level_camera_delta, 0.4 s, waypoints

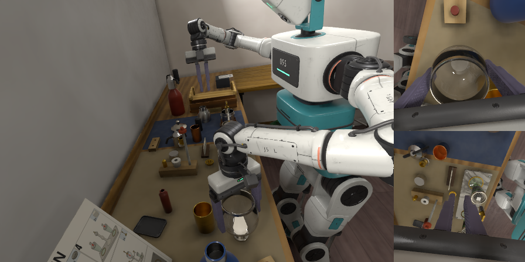R -16 324 988, 0 96 -27, 100 0 -3, 20. L 34 527 446, 0 100 0, -89 0 -45, 108. Base. Camera 1430, -8 47 88, 99 16 0

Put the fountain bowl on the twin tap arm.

R500500500 L499471500500505500494 B500500500
